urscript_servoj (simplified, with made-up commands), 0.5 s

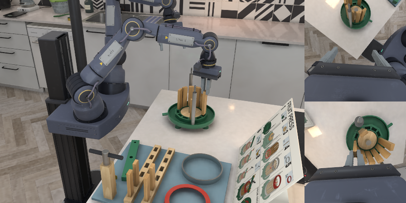R joints -42 58 -50 56 21 83 113, 583 -60 171, 0 0 -100, -95 32 0, 10. L joints -12 -3 -5 103 -1 69 -56, 392 186 275, 19 -36 -91, -88 -48 1, 110. Torso joints 578. Base. Camera 643 -1271 789, -21 85 -49, 97 24 -1
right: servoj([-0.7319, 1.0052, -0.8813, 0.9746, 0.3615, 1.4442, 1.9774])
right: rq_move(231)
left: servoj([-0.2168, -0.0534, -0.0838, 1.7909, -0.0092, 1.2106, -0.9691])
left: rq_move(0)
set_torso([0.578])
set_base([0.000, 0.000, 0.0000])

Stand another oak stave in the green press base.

right: servoj([-0.7307, 1.0211, -0.8712, 1.0256, 0.3679, 1.3807, 1.9681])
right: rq_move(254)
